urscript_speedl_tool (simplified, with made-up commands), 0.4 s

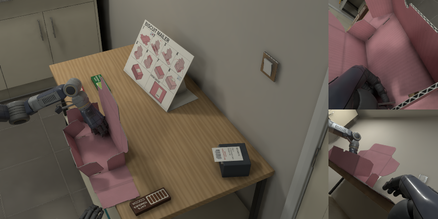R -273 1294 873, 29 51 81, 16 -86 48, 90, tips 15 -6 124, 21 99 125, 4 99 125, -13 100 121, -28 100 105. L -309 1257 1311, 9 97 24, -63 -13 76, 13, tips 14 -27 126, 20 -39 112, 3 -70 123, -12 -73 122, -27 -74 109. Base. Camera 2092, 0 65 76, 100 0 0

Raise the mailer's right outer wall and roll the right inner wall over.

right: speedl(in_tool([-0.009, -0.017, 0.162, -0.60, -0.31, 0.13]), a=5)
right: rq_move(16)
right: set_thumb([0.000, 0.000, 0.000])
right: set_index([0.000, 0.000, 0.000])
right: set_middle([0.000, 0.000, 0.000])
right: set_ring([0.000, 0.000, 0.000])
right: set_little([0.000, 0.000, 0.000])
left: speedl(in_tool([0.000, 0.001, 0.000, 0.00, 0.00, 0.00]), a=5)
left: rq_move(255)
left: set_thumb([0.000, 0.000, 0.000])
left: set_index([0.000, 0.000, 0.000])
left: set_middle([0.000, 0.000, 0.000])
left: set_ring([0.000, 0.000, 0.000])
left: set_little([0.000, 0.000, 0.000])
set_base([0.000, 0.000, 0.000])
